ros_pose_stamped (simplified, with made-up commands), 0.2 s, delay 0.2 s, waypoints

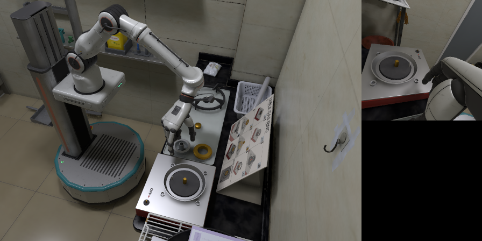R 691 -241 125, 24 -14 -96, -47 -88 1, 69, tips 21 5 177, 21 128 178, 9 62 105, -14 57 94, -31 56 85. Camera 913 -974 1060, -21 67 -71, 94 33 3
pose: {position: {x: 0.6911, y: -0.2410, z: 0.1254}, orientation: {x: 0.961, y: -0.240, z: 0.133, w: 0.039}}
gripper: {position: 0.0689}
thumb: {thumb_x: 0.0215, thumb_y: 0.0048, thumb_z: 0.1771}
index: {index_x: 0.0211, index_y: 0.1280, index_z: 0.1784}
middle: {middle_x: 0.0086, middle_y: 0.0619, middle_z: 0.1054}
ring: {ring_x: -0.0139, ring_y: 0.0572, ring_z: 0.0940}
little: {little_x: -0.0306, little_y: 0.0558, little_z: 0.0846}

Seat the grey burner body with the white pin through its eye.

pose: {position: {x: 0.6584, y: -0.1782, z: 0.1054}, orientation: {x: 0.921, y: -0.355, z: 0.152, w: 0.059}}
gripper: {position: 0.0691}
thumb: {thumb_x: 0.0214, thumb_y: 0.0055, thumb_z: 0.1770}
index: {index_x: 0.0212, index_y: 0.1283, index_z: 0.1783}
middle: {middle_x: 0.0086, middle_y: 0.0614, middle_z: 0.1051}
ring: {ring_x: -0.0140, ring_y: 0.0573, ring_z: 0.0941}
little: {little_x: -0.0300, little_y: 0.0555, little_z: 0.0839}
